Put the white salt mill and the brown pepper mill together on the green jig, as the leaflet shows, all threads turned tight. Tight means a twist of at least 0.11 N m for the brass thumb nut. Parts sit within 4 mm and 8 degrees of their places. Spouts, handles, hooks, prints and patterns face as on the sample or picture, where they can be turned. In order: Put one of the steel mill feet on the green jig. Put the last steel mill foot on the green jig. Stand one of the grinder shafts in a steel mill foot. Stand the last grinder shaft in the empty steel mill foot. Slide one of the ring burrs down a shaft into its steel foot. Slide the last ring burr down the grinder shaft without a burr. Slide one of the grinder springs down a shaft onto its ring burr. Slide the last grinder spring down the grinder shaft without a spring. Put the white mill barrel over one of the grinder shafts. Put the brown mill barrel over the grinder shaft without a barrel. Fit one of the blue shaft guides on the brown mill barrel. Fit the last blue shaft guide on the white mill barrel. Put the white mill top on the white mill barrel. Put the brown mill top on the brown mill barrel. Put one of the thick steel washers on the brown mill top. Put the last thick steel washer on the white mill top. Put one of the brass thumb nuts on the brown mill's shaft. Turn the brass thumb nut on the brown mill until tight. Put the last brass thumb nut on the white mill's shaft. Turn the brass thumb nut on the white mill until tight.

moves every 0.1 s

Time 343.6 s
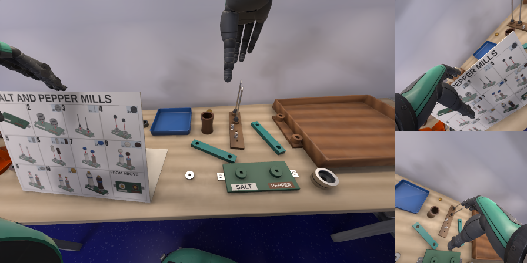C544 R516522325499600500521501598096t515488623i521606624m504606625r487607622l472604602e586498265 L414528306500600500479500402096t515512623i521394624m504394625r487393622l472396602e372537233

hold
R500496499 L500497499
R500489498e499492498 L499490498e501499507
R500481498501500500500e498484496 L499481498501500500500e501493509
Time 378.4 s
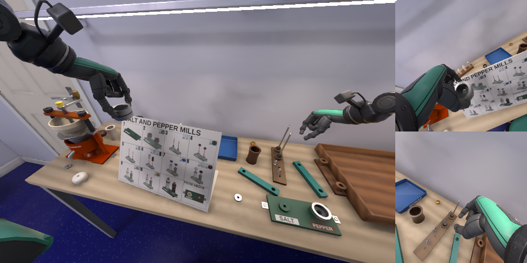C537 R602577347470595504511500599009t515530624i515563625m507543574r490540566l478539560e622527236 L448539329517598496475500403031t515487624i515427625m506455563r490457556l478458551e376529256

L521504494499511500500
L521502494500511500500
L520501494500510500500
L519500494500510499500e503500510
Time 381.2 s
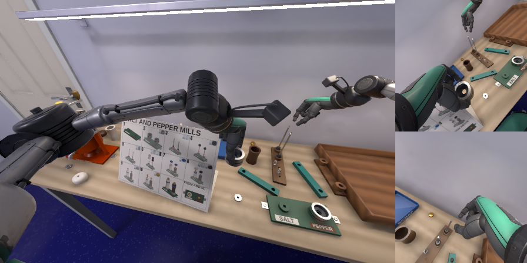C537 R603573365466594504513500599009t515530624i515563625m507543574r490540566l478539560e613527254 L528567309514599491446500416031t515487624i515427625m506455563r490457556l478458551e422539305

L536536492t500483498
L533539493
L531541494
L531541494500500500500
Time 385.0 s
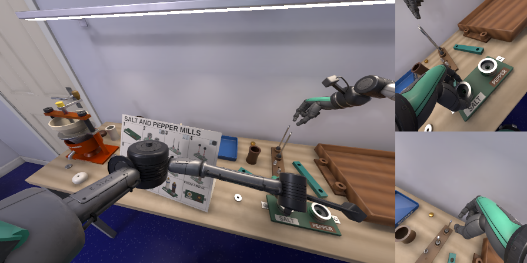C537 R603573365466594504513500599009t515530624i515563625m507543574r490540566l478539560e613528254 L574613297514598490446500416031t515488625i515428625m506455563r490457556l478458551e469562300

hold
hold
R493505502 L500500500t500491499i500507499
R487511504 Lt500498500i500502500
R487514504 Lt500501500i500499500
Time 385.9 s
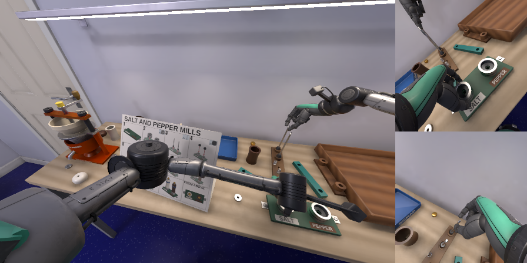C537 R598582366466594504513500599008t515530624i515563625m507543574r490540566l478539560e612530256 L574613297514598490446500416036t515491625i515425626m506455563r490457556l478458551e468562300

Rt500504500 L496473507t500504500i500491500m500501507r500500504l501502505
Rt500504500i500496500 L488469521501502501500t500500499m500502507r500501504l501501504
Rt500504500i500496500 L480471534501504502500t500497500m500500506r500503504l501502504
Ri500496500 L476473543501504503500t500497500m500500505r500503504l500501504e474480513
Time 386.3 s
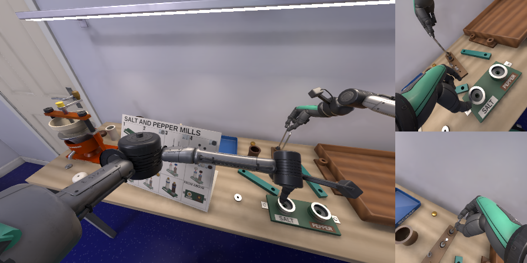C537 R598582366466594504513500599001t515535624i516558625m507543574r490540566l478539560e612531256 L569601306513599491444500417041t515493624i515416626m506457570r490458561l479460555e463556304

Rt500504500i501495500 L475474544501504503500t500497500i500502500m500499504r500501506l500501505e475480511
Rt500504500i501495500 L476473544501504503500t500496500i500504500r500500504e476482508
Rt500499500i500497500 L477473544501504502500t500496500m500500501e478484506
Rt501504498i501496498m500500499r500500499l501500499 L476474544500500500500t500496500i500504500e479487504
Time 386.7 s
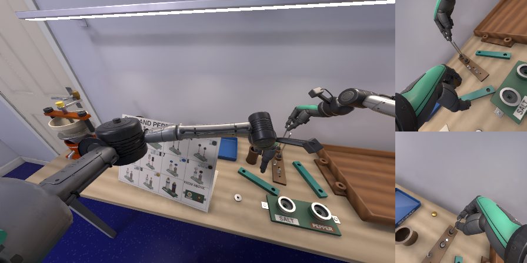C537 R598582366466594504513500599000t515536625i516555626m507543574r490540566l478539560e612531255 L559590325508599492439498421036t515489625i515419626m506456574r490460566l478461560e453548307

Rt501509497i501492496m500500497r500500497l501501498 L474477543499496497500t500497500e477491503
Rt502513496i502490496l501500497 L466482539499494496500i500503500l501500499
Rt501511496m500500497r500500497l501500497 L457488535499495497500t501493499i501508499m500500498r500500498l501499498
Rm500500497r500500497l501500497 L453491531499496497500t500499500i500501500m499500500r500500501l501500500
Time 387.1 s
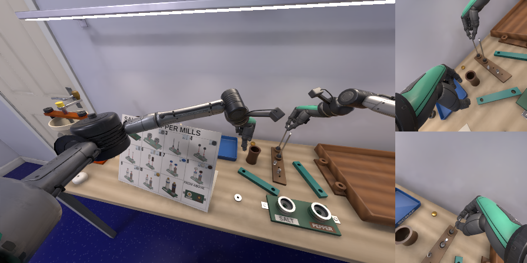C537 R598582366466594504513500599000t515538624i517554625m507544571r490540563l479539557e612531255 L545582342513599491444500417029t515485624i515424625m506456574r490460565l479461559e440546308

Rt501510497m500500497r500500497 L452492530499495497500i500498500m500500501r500500501l500500501
Ri501490496m500500497r500500497l500500498 L452492530499495498500m500500501r500500501l500500501e465496494
Rm500500497r500500497l500500498 L453492530499495498500i500498500e466495492
L453492530499495497500e470497491
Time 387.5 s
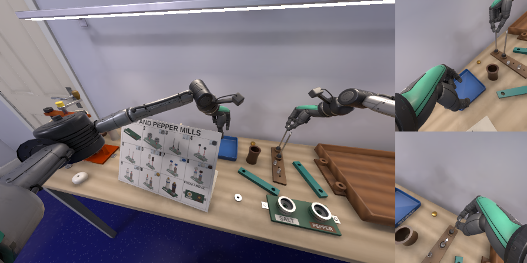C537 R598582366466594504513500599000t515538624i516553625m507544568r491540560l479539554e612531255 L525579355518598491450501413030t515485625i515422625m506456574r490460566l479461560e425545305

Rm500500497r500501497l500501498 L452493530499496497500e472498490
L451495529499495497500
Rm500500497 L450499528498494497500
Rt502510496m500501498r499501499l500501499 L450503527498493496500
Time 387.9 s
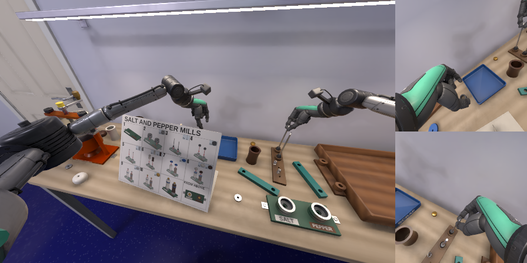C537 R598582366466594504513500599000t515538624i516553625m507544565r491541557l479540552e612531255 L504577368523597490457501410031t515485625i515422625m506456574r490460566l479461560e414545300

L450507526498493496500
L449509524499492495500
Rt502510497r500502499l500501499 L449511523499491495500e480501487
L449512522498491495500
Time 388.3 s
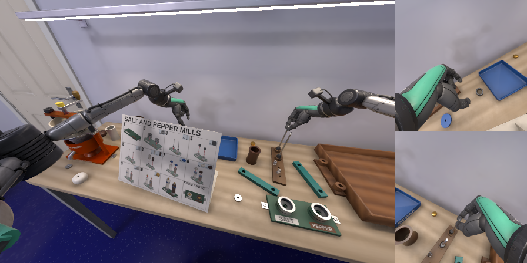C537 R598582366466594504513500599000t515538624i516553625m507545563r490542556l478541551e612531255 L483581378531594491468501405031t515485625i515422625m506456574r490460566l479461560e405547295

L451511522498492496500
L459510518498494496500
L470507513499495497500
L484504507
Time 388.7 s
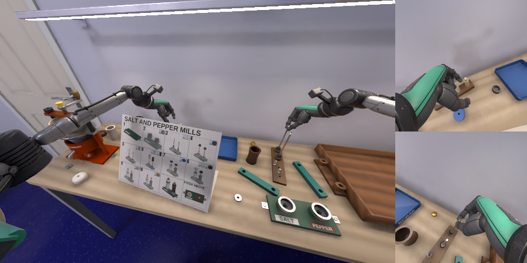C537 R598582366466594504513500599000t515538624i516553625m507545563r490543556l478542550e612531255 L466585386538592491477500403031t515485625i515422626m506456574r490460566l479461560e401548292

L495501502
hold
hold
hold
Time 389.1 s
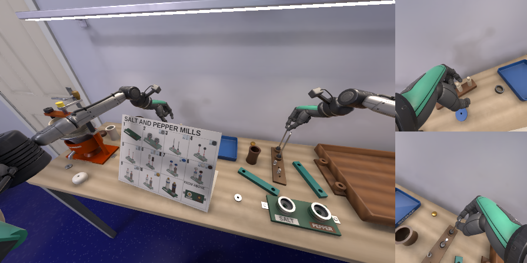C537 R598582366466594504513500599000t515538624i516553625m507545563r490543556l478542550e612531255 L464585387538592492478500402031t515485625i515422625m506456574r490460566l479461560e401548292

hold
R500496500
R500492500
R501487498
R502484494
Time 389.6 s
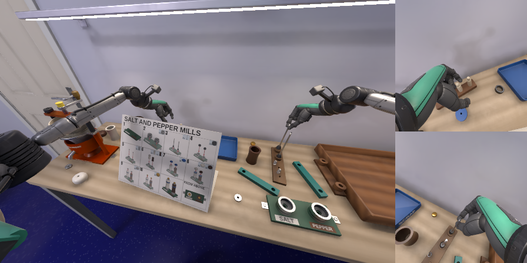C537 R599580366466594504513500599000t515538624i516553625m507545563r490543556l478542550e612530255 L464585387538592492478500402031t515485625i515422625m506456574r490460566l479461560e401548292

R504482489
R505482484
R507485478
R507490473e514492475
